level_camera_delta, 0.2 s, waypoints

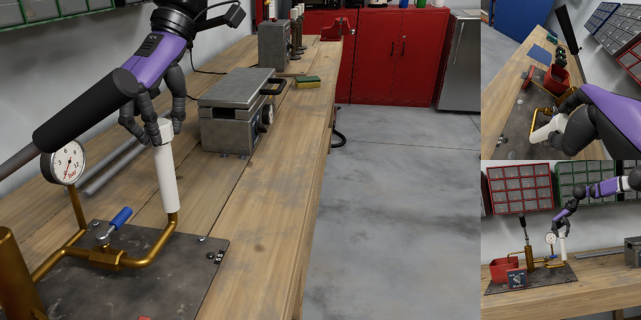R -125 206 486, 0 100 0, -64 0 -77, 30, tips 15 21 122, 24 63 123, 6 69 123, -8 29 64, -17 31 57. Camera 1306, -2 47 88, 100 4 0

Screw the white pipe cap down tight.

R500502500500500500485t502514497i499494499m500495499r500500499l502500500
